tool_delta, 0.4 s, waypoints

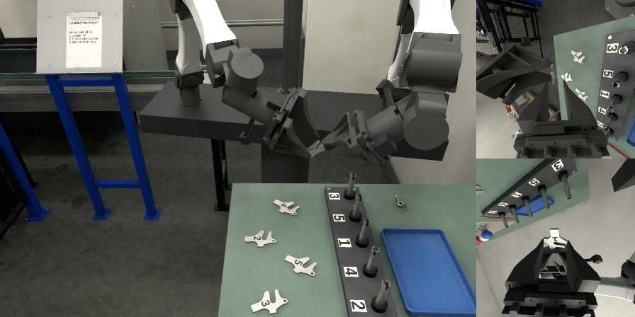R 127 429 622, 86 38 -33, 47 -38 80, 43. L 165 414 600, -72 68 15, 68 73 -4, 29. Camera 606, -2 59 81, 100 4 0

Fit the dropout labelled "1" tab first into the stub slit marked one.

R500500500500500500490 L510496528500501501500
